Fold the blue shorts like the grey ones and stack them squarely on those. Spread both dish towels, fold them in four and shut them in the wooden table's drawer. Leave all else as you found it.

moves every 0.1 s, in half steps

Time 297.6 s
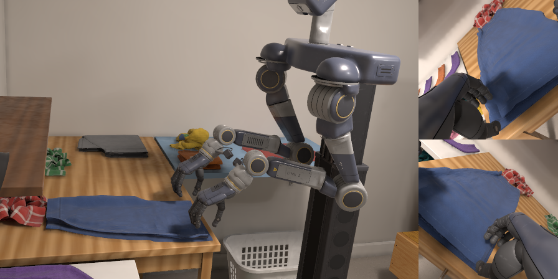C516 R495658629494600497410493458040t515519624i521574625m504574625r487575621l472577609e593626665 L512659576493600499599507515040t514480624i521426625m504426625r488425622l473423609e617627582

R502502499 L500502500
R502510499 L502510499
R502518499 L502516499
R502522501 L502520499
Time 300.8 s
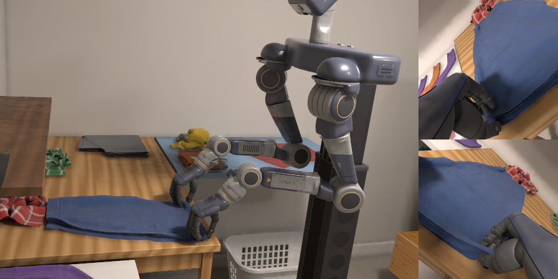C516 R491668627493600497410492458007t515532626i521554626m504554626r487553622l472552610e590627666 L508668574492600499598508515021t515481625i521445626m504445625r488447622l472445609e615628581

Rt500503499i500498499m500495500r500495500 L500508500i500506500m500505500r500505500l500506500
Rm500494500r500495500 Li500506499m500505500r500505500
R502508501t500508498i500497499m500499499 L502508501i500506499m500506500l501503500
Rt501520494i499490497m500496497 Lt500493499i500503499m500501499
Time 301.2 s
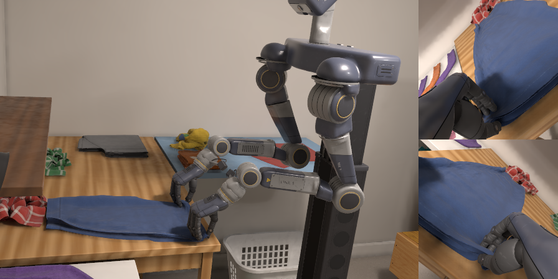C516 R491668627493600497410492458006t515532625i521553626m504553626r487547622l472549610e590628666 L507668574492600499598508515015t515481625i521452625m504450626r488453622l472451610e614629581

Rt503532488i498483494m501493496 Lt501480497i499508497m500504498
Rt504539482i498479491m501490495 Lt502469491i498513494m501506496
Ri498479490 Lt503464487i498518491m501510495
Lt503469487m501509496
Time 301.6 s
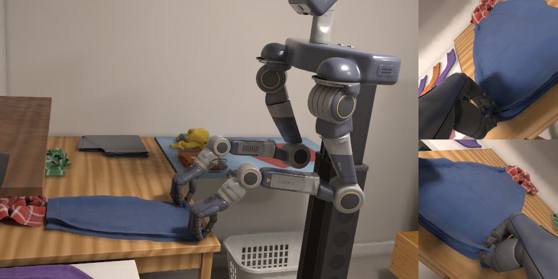C516 R491668627493600497410492458001t516537625i521552626m504553626r487547622l472549610e590628666 L508668574492600499599508515000t516468623i523454624m505453624r488453622l473451610e614629581

Rt504536482 Li495515492
Lt503469487i497517491m499509496
R502506499 L502504499
R500496500 L500494500
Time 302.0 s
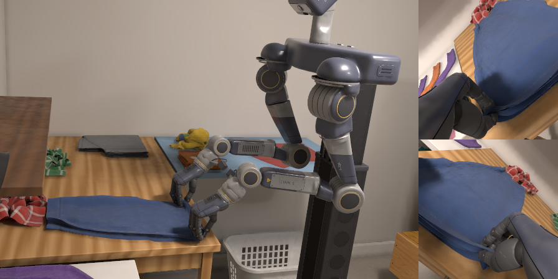C516 R491668627493600497410492458001t517537625i522553626m504553626r487547622l472549610e590628666 L508668574493600499599507515000t516467623i521453625m507454624r488453622l473451610e614629581

R496484499 L496482501
R494476500 L494474500
R494472500 L494470500
R496470499 L496470499
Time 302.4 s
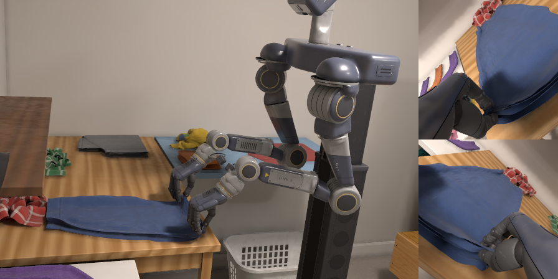C516 R489662627494600497410493458000t517538624i523553627m504553626r487547622l472549610e587629667 L506662574493600499599507515000t516467623i521453625m507454624r488453622l473451610e612630580

R498470499 L496470499
R495470497 L496472499
R495472497 L496474499
R498484501 L498484499
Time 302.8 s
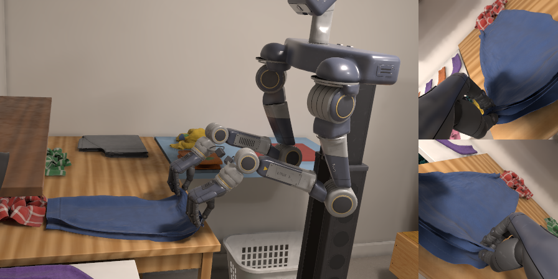C516 R488656626494600497410493458000t517538624i523553627m504553626r487547622l472549610e583630668 L505657574493600499599507515000t516467623i521453625m507454624r488453622l473451610e609631577

L500494500
R502498501
hold
hold
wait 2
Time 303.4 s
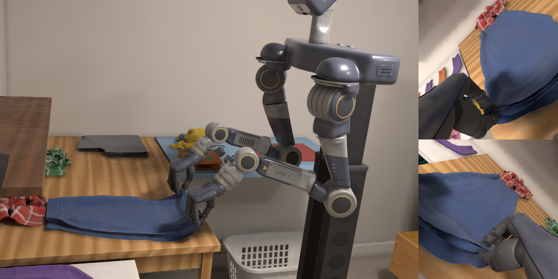C516 R488656627494600497410493458000t517538624i523553627m504553626r487547622l472549610e583630668 L505656574493600499599507515000t516467623i521453625m507454624r488453622l473451610e608631577

R500498500 L500496500
R493484498 L493484498
R484468496 L486470493
R478464494 L479464491
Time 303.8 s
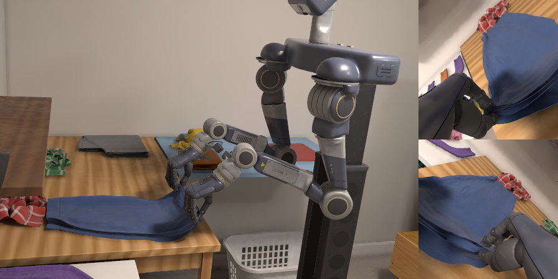C516 R485652626493600497410493458000t517538624i523553627m504553626r487547622l472549610e578632669 L502652573493600499599507515000t516467623i521453625m507454624r488453622l473451610e605632575

R477466492 L475464492
R475466492 L473464493499500502500
R473466491499500502500 L473466493
R468468490 L471468491
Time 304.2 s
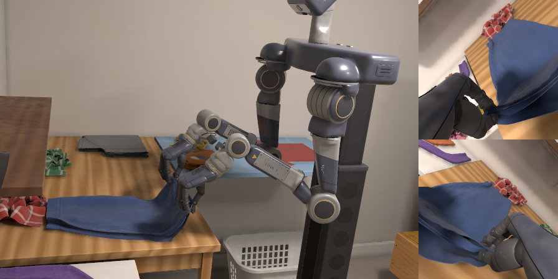C516 R479645624493600497410492458000t517538624i523553627m504553626r487547622l472549610e565633673 L496645571492600498598508515000t516467623i521453625m507454624r488453622l473451610e595633569

R466468490 L466470490
R464470489 L464472489
R463472487 L463472487
R461474488 L461474488501500502500e447492465
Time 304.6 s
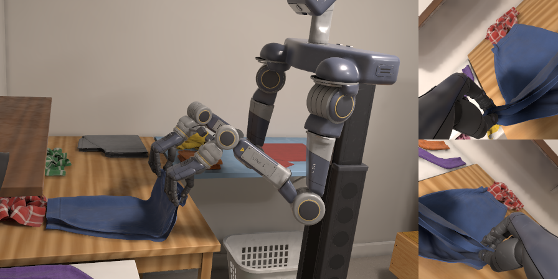C516 R470638621493600497410492458000t517538624i523553627m504553626r487547622l472549610e549633675 L487639568492600498598508515000t516467623i521453625m507454624r488453622l473451610e583633562

R460476488499500502500 L461476488
R460478488 L458478484
R459480486 L457480487501500502500
R457482487 L457482487
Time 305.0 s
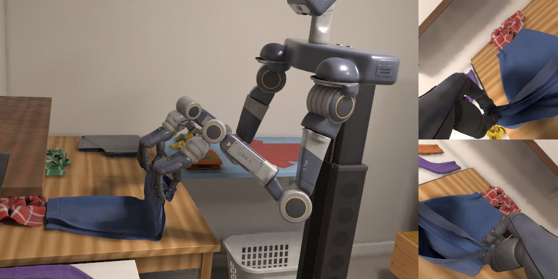C516 R461634618492600496410491458000t517538624i523553627m504553626r487547622l472549610e536630676 L477634565491600499598509515000t516467623i521453625m507454624r488453622l473451610e571630555

R455484487 L457484485
R455486485499500502500 L455486485
R453488486 L455488485499500502500
R455492485 L455490485
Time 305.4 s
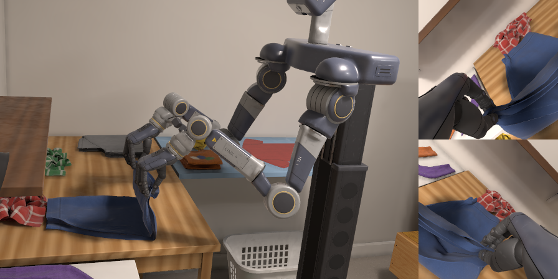C516 R450632615492600496410491458000t517538624i523553627m504553626r487547622l472549610e526625675 L467632562491600498598510515000t516467623i521453625m507454624r488453622l473451610e562626551

R455494487e458476499 L455494485
R455496485 L455496485
R453498486499500502500 L455498485
R457500485 L455500485
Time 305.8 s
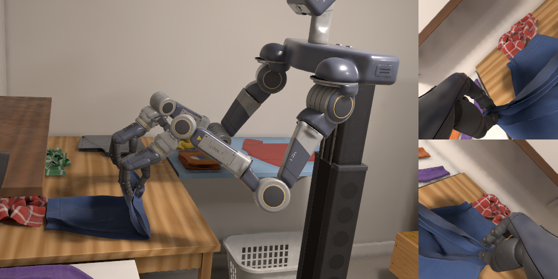C516 R439631611491599495410490458000t517538624i523553627m504553626r487547622l472549610e517620674 L456632558491600498598510515000t516467623i521453625m507454624r488453622l473451610e554622549

R457502487 L457502485501500504500
R457504487 L457504487
R457508487 L457508487499500502500
R459510486499500502500 L459510486
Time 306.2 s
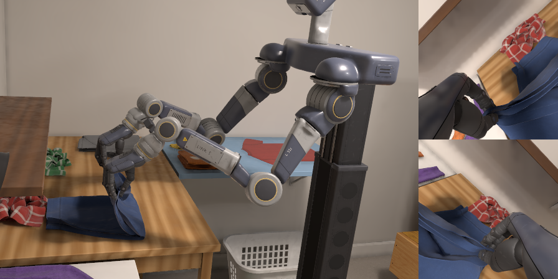C516 R429633608491599495410490458000t517538624i523553627m504553626r487547622l472549610e511615671 L445633555489599498598511515000t516467623i521453625m507454624r488453622l473451610e548618548

R460512488 L461512486
R462514490 L461514488
R464514489 L464516489
R466518489501500502500 L466518489
